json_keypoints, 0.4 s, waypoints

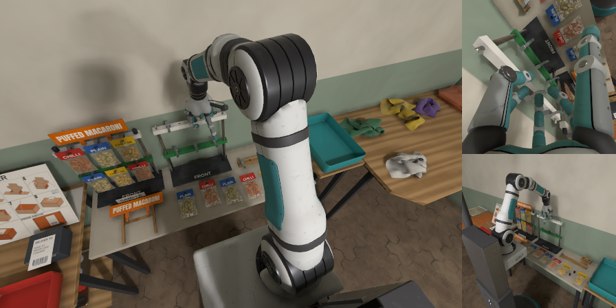R 644 71 415, 16 1 -99, -1 100 1, 34, tips 0 -27 147, 98 -32 141, 14 20 147, -14 20 146, -26 -9 147. Base. Camera 13 163 1007, 57 -20 -79, -33 -94 0
{"arm": {"points": [624.3, 69.8, 533.6, 643.7, 43.5, 415.0, 643.4, 97.9, 415.4], "thumb": [0.0, -26.7, 146.5], "index": [98.0, -31.8, 141.4], "middle": [14.1, 19.9, 146.7], "ring": [-14.4, 19.9, 146.4], "little": [-25.7, -8.5, 146.6]}, "base": [0.0, 0.0, 0.000]}

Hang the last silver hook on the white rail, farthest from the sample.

{"arm": {"points": [569.9, -2.6, 494.8, 588.5, -27.6, 375.8, 588.3, 26.6, 376.7], "index": [100.0, -32.3, 140.5], "middle": [14.3, 20.3, 145.8], "ring": [-14.6, 20.0, 146.6], "little": [-25.4, -8.3, 146.5]}, "base": [0.0, 0.1, 0.000]}
